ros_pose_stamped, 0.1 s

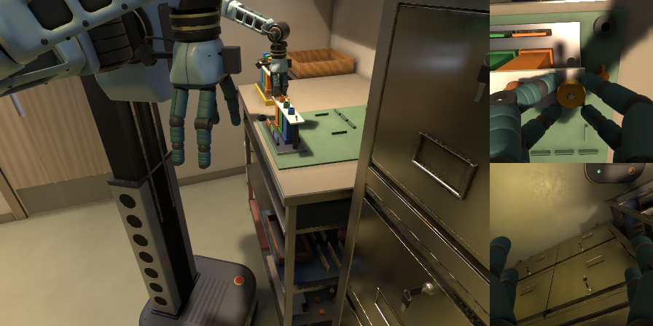R 303 -329 1209, 0 0 -100, 0 100 0, 112, tips 19 -66 131, 19 66 131, -19 66 131, -19 -66 131. L 249 464 1009, 0 0 -100, -38 93 0, 19, tips 19 17 131, 19 -17 131, -19 -18 131, -19 18 131. Base. Camera 477 -694 1402, -27 81 -52, 96 28 -6
right_pose: {position: {x: 0.3027, y: -0.3285, z: 1.2095}, orientation: {x: 0.000, y: -1.000, z: 0.000, w: 0.001}}
right_gripper: {position: 0.1117}
right_thumb: {thumb_x: 0.0186, thumb_y: -0.0658, thumb_z: 0.1312}
right_index: {index_x: 0.0186, index_y: 0.0657, index_z: 0.1312}
right_middle: {middle_x: -0.0186, middle_y: 0.0657, middle_z: 0.1312}
right_ring: {ring_x: -0.0186, ring_y: -0.0657, ring_z: 0.1312}
left_pose: {position: {x: 0.2494, y: 0.4644, z: 1.0090}, orientation: {x: -0.193, y: 0.981, z: 0.000, w: 0.002}}
left_gripper: {position: 0.0186}
left_thumb: {thumb_x: 0.0186, thumb_y: 0.0173, thumb_z: 0.1315}
left_index: {index_x: 0.0186, index_y: -0.0175, index_z: 0.1313}
left_middle: {middle_x: -0.0186, middle_y: -0.0177, middle_z: 0.1313}
left_ring: {ring_x: -0.0186, ring_y: 0.0180, ring_z: 0.1312}
base: {forward: 0.0000, left: 0.0000, turn_left: 0.000}

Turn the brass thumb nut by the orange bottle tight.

right_pose: {position: {x: 0.3027, y: -0.3286, z: 1.2093}, orientation: {x: 0.000, y: -1.000, z: 0.000, w: 0.001}}
left_pose: {position: {x: 0.2488, y: 0.4643, z: 1.0088}, orientation: {x: -0.233, y: 0.973, z: 0.000, w: 0.001}}
left_gripper: {position: 0.0188}
left_thumb: {thumb_x: 0.0186, thumb_y: 0.0179, thumb_z: 0.1315}
left_index: {index_x: 0.0186, index_y: -0.0169, index_z: 0.1313}
left_middle: {middle_x: -0.0186, middle_y: -0.0169, middle_z: 0.1313}
left_ring: {ring_x: -0.0186, ring_y: 0.0182, ring_z: 0.1314}
